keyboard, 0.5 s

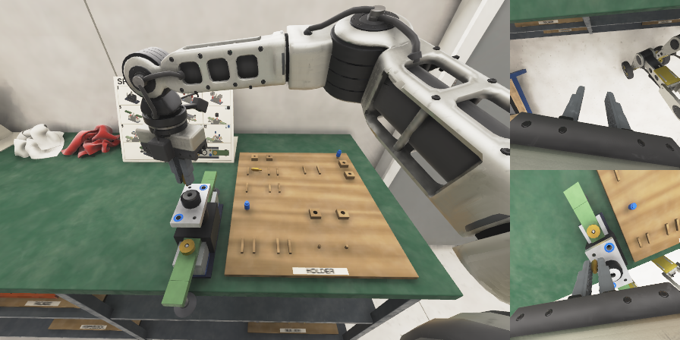R -152 287 314, 0 100 0, 96 0 -27, 11. L -495 280 1, 0 100 -1, 95 0 -31, 36. Base. Head -20 40. Camera 1259, 0 65 76, 100 0 0

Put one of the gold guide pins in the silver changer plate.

R> d1 f7 w5 x11
